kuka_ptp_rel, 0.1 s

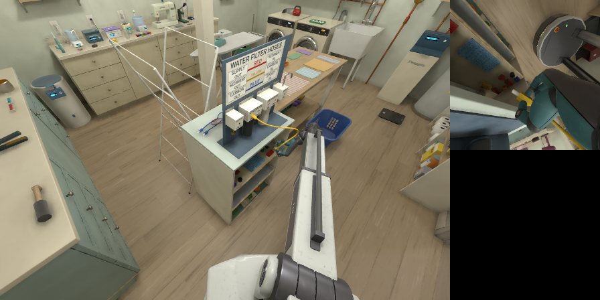R joints 24 79 257 39 -102 107, 726 -118 910, 34 90 -26, -58 -2 -82, 0, tips 19 35 105, 19 59 104, 7 33 70, -8 29 64, -17 31 56. Torso joints 704. Base. Head 0 49. Camera 33 170 1682, 66 0 -75, 0 -100 0

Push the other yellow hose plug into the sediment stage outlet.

PTP_REL {A1 -0.37, A2 1.23, A3 2.2, A4 -2.42, A5 0.09, A6 -2.51}
GRIP(0.1)
